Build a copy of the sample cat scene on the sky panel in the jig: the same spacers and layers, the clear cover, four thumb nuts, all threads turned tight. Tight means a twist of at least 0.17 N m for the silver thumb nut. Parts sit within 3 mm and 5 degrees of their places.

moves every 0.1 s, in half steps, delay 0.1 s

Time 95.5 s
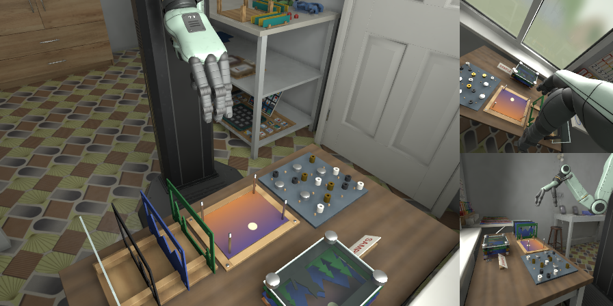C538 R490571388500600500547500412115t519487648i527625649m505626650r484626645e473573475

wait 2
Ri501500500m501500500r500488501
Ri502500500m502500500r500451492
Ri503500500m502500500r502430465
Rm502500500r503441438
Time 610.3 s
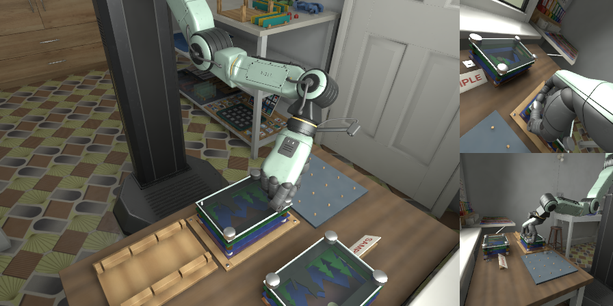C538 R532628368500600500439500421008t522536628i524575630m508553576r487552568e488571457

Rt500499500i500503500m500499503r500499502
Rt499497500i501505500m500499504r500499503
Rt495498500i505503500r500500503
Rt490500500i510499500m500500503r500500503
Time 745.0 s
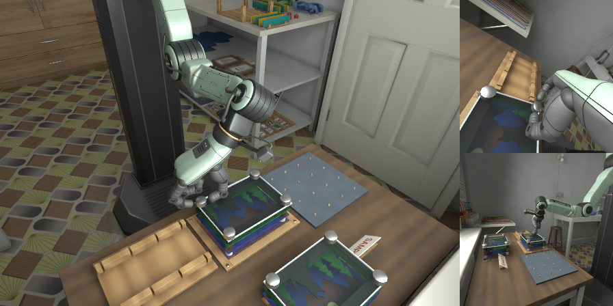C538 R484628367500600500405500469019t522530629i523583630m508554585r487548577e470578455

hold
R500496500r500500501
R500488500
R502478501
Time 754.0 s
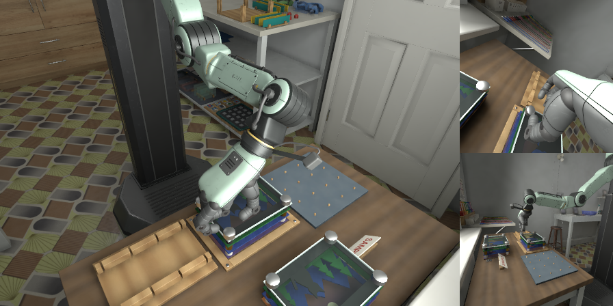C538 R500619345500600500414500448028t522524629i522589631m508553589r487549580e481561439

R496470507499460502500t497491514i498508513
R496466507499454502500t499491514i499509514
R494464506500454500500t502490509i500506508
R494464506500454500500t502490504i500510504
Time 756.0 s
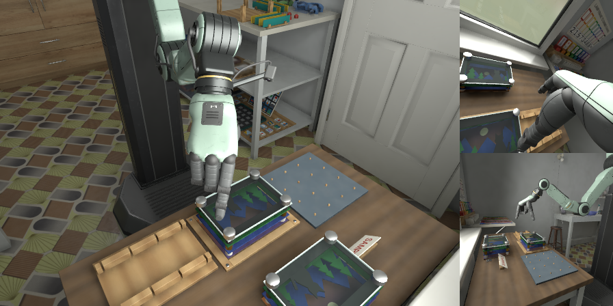C538 R497597349500600499493499400081t519487647i519621650m508553589r487549580e465577451

hold
hold
hold
hold
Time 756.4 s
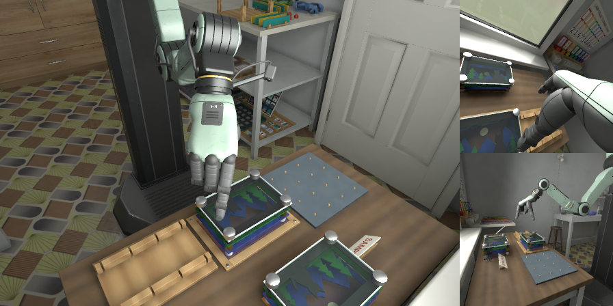C538 R497597349500600499493499400081t519487647i519621650m508553589r487549580e465577451

done
